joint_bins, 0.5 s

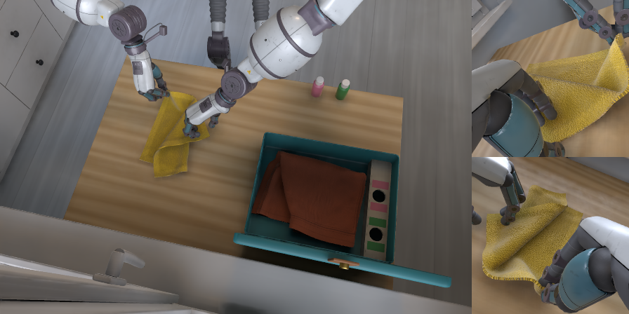R joints 81 75 -74 134 44 -62 84, 550 -252 813, -11 27 -96, 97 -19 -17, 0, tips 20 49 154, 31 63 155, 8 58 153. L joints 136 14 -139 103 45 -8 62, 671 -114 788, 3 -5 -100, -38 92 -6, 35, tips 21 -30 153, 30 -86 155, 6 -86 154. Torso joints 409. Camera 1217 38 1873, -37 -4 -93, 0 100 -4

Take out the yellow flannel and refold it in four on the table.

128 128 128 128 128 128 128 0 128 128 128 128 128 128 128 128 128 126 128 129 127 127 127 128 76 128 128 128 128 128 128 128 128 128 128
